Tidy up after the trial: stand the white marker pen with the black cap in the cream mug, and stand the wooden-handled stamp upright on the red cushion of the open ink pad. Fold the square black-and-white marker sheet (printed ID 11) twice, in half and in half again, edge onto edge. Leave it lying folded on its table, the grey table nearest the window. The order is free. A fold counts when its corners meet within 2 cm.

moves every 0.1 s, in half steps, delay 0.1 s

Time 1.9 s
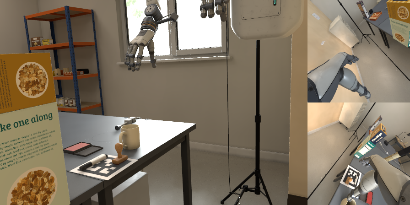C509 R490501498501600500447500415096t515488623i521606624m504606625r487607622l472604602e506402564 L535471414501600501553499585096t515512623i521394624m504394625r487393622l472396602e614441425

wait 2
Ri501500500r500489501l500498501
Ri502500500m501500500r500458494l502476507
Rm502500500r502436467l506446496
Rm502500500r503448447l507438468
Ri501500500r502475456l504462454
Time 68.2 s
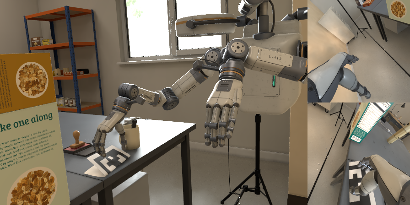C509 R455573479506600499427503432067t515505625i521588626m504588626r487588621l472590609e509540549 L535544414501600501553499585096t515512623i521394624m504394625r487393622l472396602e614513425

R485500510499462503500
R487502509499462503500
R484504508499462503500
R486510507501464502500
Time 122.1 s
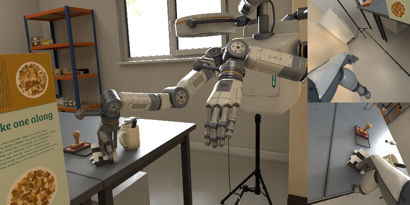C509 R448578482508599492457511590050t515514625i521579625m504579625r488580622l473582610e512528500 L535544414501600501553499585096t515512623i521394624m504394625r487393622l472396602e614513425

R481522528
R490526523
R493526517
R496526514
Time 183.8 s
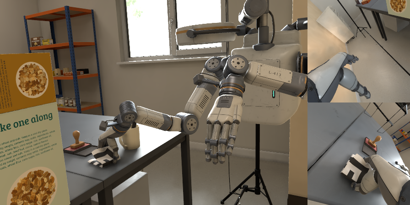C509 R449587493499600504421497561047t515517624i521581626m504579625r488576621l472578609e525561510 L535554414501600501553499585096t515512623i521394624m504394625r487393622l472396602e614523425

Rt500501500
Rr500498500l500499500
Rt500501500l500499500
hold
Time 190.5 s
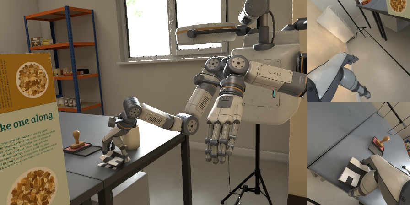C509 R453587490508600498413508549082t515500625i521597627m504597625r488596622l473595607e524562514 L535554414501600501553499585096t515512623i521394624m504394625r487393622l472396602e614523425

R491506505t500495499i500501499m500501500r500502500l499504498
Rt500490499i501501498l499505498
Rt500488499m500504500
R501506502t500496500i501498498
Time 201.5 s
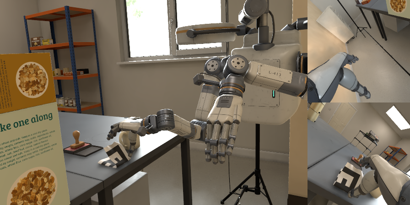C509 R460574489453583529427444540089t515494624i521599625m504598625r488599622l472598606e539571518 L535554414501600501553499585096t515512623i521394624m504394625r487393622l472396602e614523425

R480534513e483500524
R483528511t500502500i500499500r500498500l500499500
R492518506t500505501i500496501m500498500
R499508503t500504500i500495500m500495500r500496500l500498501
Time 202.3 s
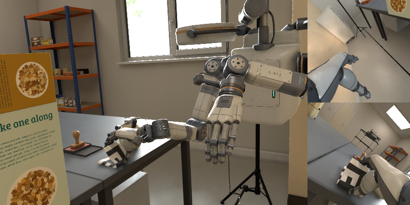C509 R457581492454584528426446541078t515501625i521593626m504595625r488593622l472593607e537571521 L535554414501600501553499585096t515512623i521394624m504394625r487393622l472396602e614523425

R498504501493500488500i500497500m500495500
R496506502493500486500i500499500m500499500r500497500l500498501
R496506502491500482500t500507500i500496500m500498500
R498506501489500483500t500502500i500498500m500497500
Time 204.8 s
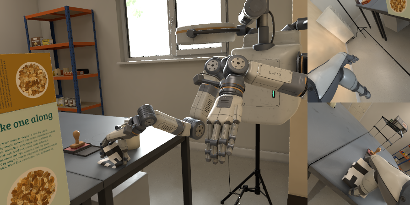C509 R454585488483598510409480537078t515500625i521594626m504593625r487594622l473594607e532568517 L535554414501600501553499585096t515512623i521394624m504394625r487393622l472396602e614523425

R498504501495500491500
R498504501496500488500
R496506502495500487500
R495506503494500485500
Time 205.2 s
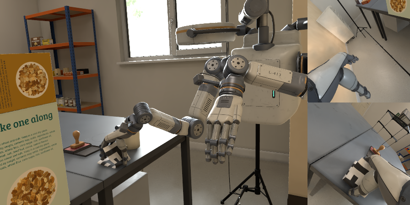C509 R454586488491599507408489537078t515500625i521594626m504593625r487594622l473594607e530567516 L535554414501600501553499585096t515512623i521394624m504394625r487393622l472396602e614523425

R496506502494500485500
R496506502493500488500
R498504501494500489500
R498502501497500490500
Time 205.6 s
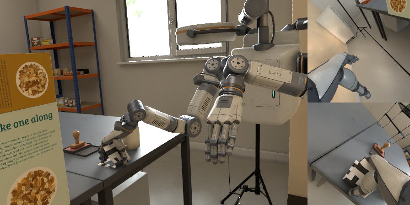C509 R453588489501600502407500537078t515500625i521594626m504593625r487594622l473594607e528565515 L535554414501600501553499585096t515512623i521394624m504394625r487393622l472396602e614523425

R500504500
R502504499499500498500
Rm499500501
hold
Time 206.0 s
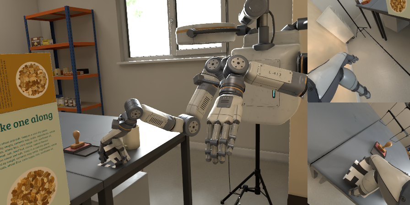C509 R453587489504600501407503537079t515500625i521594626m504593625r487594622l473594607e527564514 L535554414501600501553499585096t515512623i521394624m504394625r487393622l472396602e614523425

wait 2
R505506497502500499500t500497500i500504500m500504500r500504500l500504498
R509506495t500494500i500507500m500508500r500507500l500506497
R512506493502500499500m500508500
R512506493t500494499i500506499m500510500r500506500l499505498
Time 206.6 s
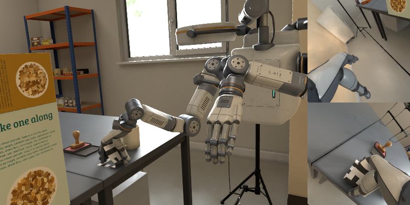C509 R454587488504600502407503537088t515495625i521599626m504598625r487599622l473599605e528564514 L535554414501600501553499585096t515512623i521394624m504394625r487393622l472396602e614523425

R513506495500500500500i500505499m500508500
R515506494501500502500t500495499i500505499m501509500r500506500l500504498
R514506493t500496499m501507500
R512504493
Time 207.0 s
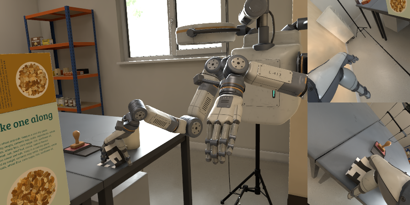C509 R457588487502600503407501537096t515490624i521606624m504609625r487606622l472603603e530566514 L535554414501600501553499585096t515512623i521394624m504394625r487393622l472396602e614523425

R511504494500500500500m500501500
R509504495501500502500m500497500
Rm500496500
Rm500495500
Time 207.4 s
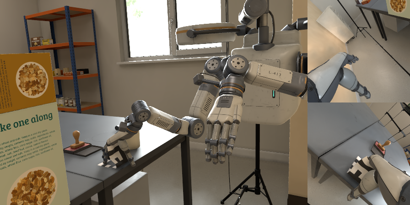C509 R459588486501600504407500537096t515488623i521605624m504612625r487607622l472605602e531566514 L535554414501600501553499585096t515512623i521394624m504394625r487393622l472396602e614523425

R502502499m500495501
Rm500495501
Rm500495501
hold
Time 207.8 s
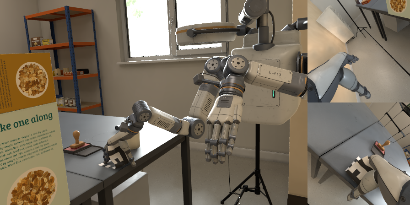C509 R459588486501600504407500537096t515488623i521605624m504608625r487607622l472605602e531566514 L535554414501600501553499585096t515512623i521394624m504394625r487393622l472396602e614523425

Rm500496501
hold
R500500500
R496484502496500497500m500497501
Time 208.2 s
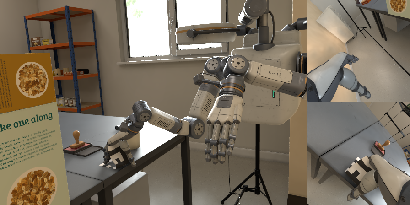C509 R459588486501600504407500537096t515488623i521605624m504606625r487607622l472605602e531566513 L535554414501600501553499585096t515512623i521394624m504394625r487393622l472396602e614523425

R491466505494500497500t500502501i500498501m500494501r500497500l500498501
R489450506494502497500m500497500
R491444505497504499500t500504501i500496501m500497499r500495500l500497502
R494438501499506503500t500504501m500500499r500493500l500495503
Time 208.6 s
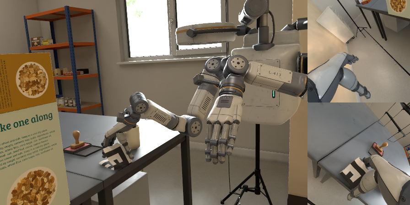C509 R458578487503600500408503539096t515490624i521603625m504601626r487604622l472603603e527563511 L535554414501600501553499585096t515512623i521394624m504394625r487393622l472396602e614523425

R498434496502508504500t500509502i500495501m500498500r500492500l500494503
R510438488502510504500t500503501i500499500m500499500r500497500l500498501
R522452477502512504500t500506501i500497500m500498500r500497500l500498501
R539474466502512504500t500501499i500497499m500495500
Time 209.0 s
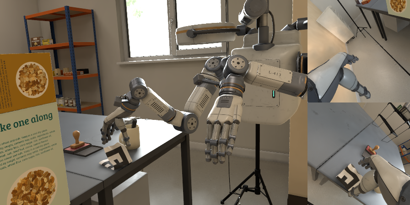C509 R459566484500600501411500545088t515496625i521599626m504600625r487597622l472598606e524558506 L535554414501600501553499585096t515512623i521394624m504394625r487393622l472396602e614523425

R550494462502512504500m500495500r500496500
R548512463502512504500t500500499i500496500m500495500l500497501
R541526467501510502500t500503500i500494500m500495500r500496500l500496502
R532540474500510500500t500505500m500495500r500496500l500497501
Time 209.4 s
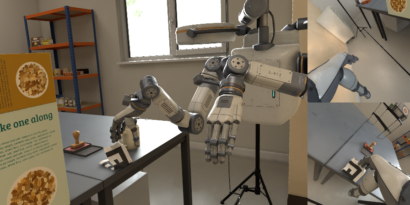C509 R470567476497600502415497553079t515499624i521593625m504593625r487593622l472594607e531559501 L535554414501600501553499585096t515512623i521394624m504394625r487393622l472396602e614523425

R522548482500508500500i500495500m500495500r500496500l500495502
R514546488502506499500t500504500i500496500m500495500r500496500
R509538491t500504500m500497500
R504522495500502500500t500502500m500499500
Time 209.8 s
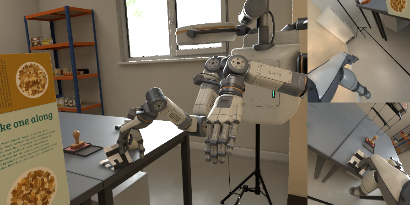C509 R473577473498600503418496557068t515504625i521587625m504588625r487588622l472590609e536562501 L535554414501600501553499585096t515512623i521394624m504394625r487393622l472396602e614523425

Rt500507500i500496500m500498500
Rt500501500i500499500m500499500
Rt500506500i500497500m500498500
R496500502t500499500i500499500m500499500r500497500l500497500
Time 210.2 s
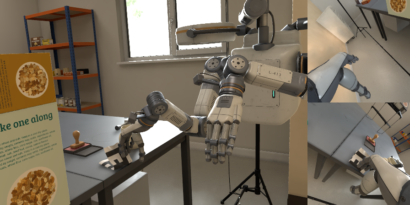C509 R474577473498600503418496558062t515508625i521585625m504586625r487588622l472589609e536563501 L535554414501600501553499585096t515512623i521394624m504394625r487393622l472396602e614523425

R485502506500504500500t500504500i500497500
R473504512500506500500i500497500m500496500r500495500l500496500
R467504515500508500500t500504500i500498500m500499500
R467504515500508500500t500504500i500496500m500495500r500495500l500495500
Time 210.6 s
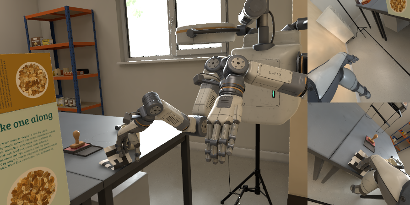C509 R469578475498600503421497561056t515512625i521582625m504583625r487583622l472585609e533561501 L535554414501600501553499585096t515512623i521394624m504394625r487393622l472396602e614523425

R467504515500508500500t500501500i500499500m500499500r500496500
R470508516497508499500t500505500i500496500m500498500r500494500l500495500
R473514517496508497500t500504500i500496500m500495500
R477518517496508497500
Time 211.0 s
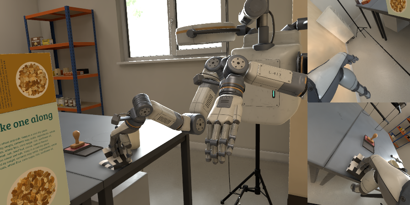C509 R462580479499600502424498566048t515516625i521578625m504581625r487577622l472579609e529559502 L535554414501600501553499585096t515512623i521394624m504394625r487393622l472396602e614523425

R484522513m500495500
R491522509499500498500t500504500i500498500m500500499r500496500l500495500
R494522505t500500499i500499500m500499500r500498500l500497500
R496520505r500501500l500501500
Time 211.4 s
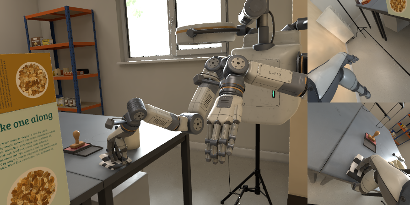C509 R459585481501600501426500567042t515519624i521575625m504577625r487574622l472576609e529559503 L535554414501600501553499585096t515512623i521394624m504394625r487393622l472396602e614523425

R496520502t500499500i500501500l500503500
R498516501
R500508500
hold
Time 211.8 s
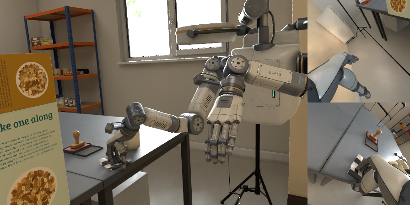C509 R459588481500600501426500567042t515518624i521575625m504576625r487577622l472578609e529560504 L535554414501600501553499585096t515512623i521394624m504394625r487393622l472396602e614523425

hold
R504506500500498500500i501501500
R508506498500494500500
R512506496503488501500
R515506494503486501500
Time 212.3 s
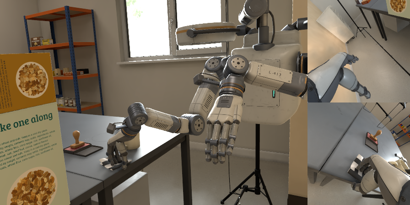C509 R460588481499600502423498564043t515518624i521576625m504576625r487577622l472578609e530561505 L535554414501600501553499585096t515512623i521394624m504394625r487393622l472396602e614523425

R517506493501484502500m499500501
R517506493501484502500
R519506492503484501500
R519508492504484503500
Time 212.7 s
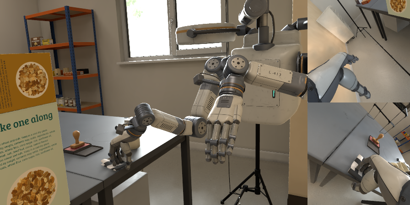C509 R463588480496600503416495554043t515518624i521576625m504576625r487577622l472578609e534565507 L535554414501600501553499585096t515512623i521394624m504394625r487393622l472396602e614523425

R519508490502488504500
R521508489502494504500
R521508489505496504500
R521508489505496504500
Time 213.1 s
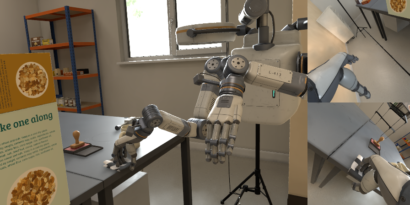C509 R466588478492599506413490549043t515518624i522576625m503577625r487577622l472578609e537567508 L535554414501600501553499585096t515512623i521394624m504394625r487393622l472396602e614523425

R519508490503498505500m501499500
R516508492502498504500
R512508493
Rm500498500
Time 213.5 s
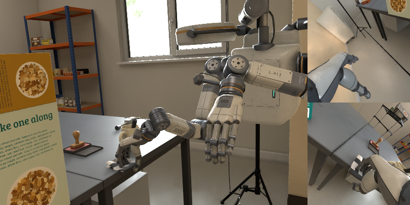C509 R469589476488599507413486547043t515518624i522576625m504577625r487577622l472578609e540568509 L535554414501600501553499585096t515512623i521394624m504394625r487393622l472396602e614523425

Ri499500500
R502506499
Rt500501500m500499500r500497500l500497500
R500506500t500505499i500498500r500495500l500495500
R498504501t500504500i500496500m500496500r500496500l500496500
R496504502i500499500m500499500r500497500l500497500
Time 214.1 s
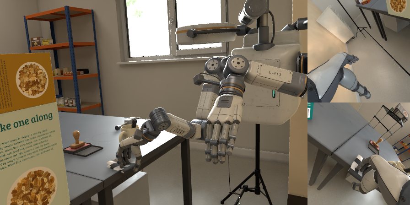C509 R469589476488599507413486547039t515521624i521575625m504575625r487572622l472574609e540568509 L535554414501600501553499585096t515512623i521394624m504394625r487393622l472396602e614523425

R496504502t500506499i500497500m500499500r500498500l500498500
R496504502t500503500i500496500m500496500r500498500
R495502503498500496500t500504500m500496501r500496500l500497500
R495502503496500493500i500496501
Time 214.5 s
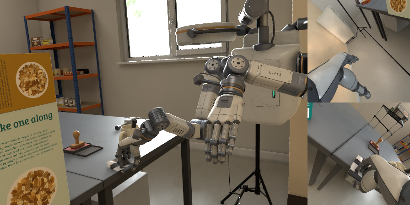C509 R468588477489599507413487547030t515525624i521570625m504571625r488570622l472572609e539568509 L535554414501600501553499585096t515512623i521394624m504394625r487393622l472396602e614523425

R496502502495500491500t500503500i500496500m500496500r500496500l500496500
R497502504495500491500i500496500m500496500
R496504505495500491500t500501500i500498500m501500500r500496500l500495500
R496504502498500492500t500505499i500497499m501500500
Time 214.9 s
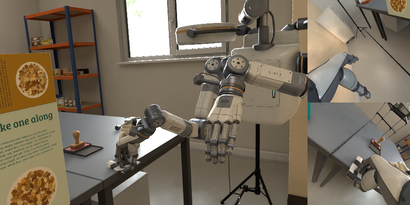C509 R467588477494600503412493548024t515528624i521566625m504567625r488566622l472568609e537567508 L535554414501600501553499585096t515512623i521394624m504394625r487393622l472396602e614523425

R500504500500500496500t500501500i500499500m500498500r500500499l501500500
Rt500502500i500499500m499499501r500498500l501498500
Rt500505499i500497500m500498500r500498500
Rt500501500i500501500m500501500
Rt500498500i501501500m500499500r500503500l500503500
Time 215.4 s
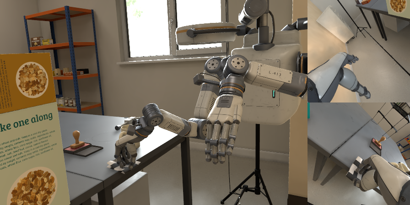C509 R467588477495600503412494548017t515532624i521564625m504566625r488562622l473564609e537567508 L535554414501600501553499585096t515512623i521394624m504394625r487393622l472396602e614523425

Rt500496501i501502501
Rr500503500
Rm499499501
Rt500497500i500505501m499502501r500503500l500503500
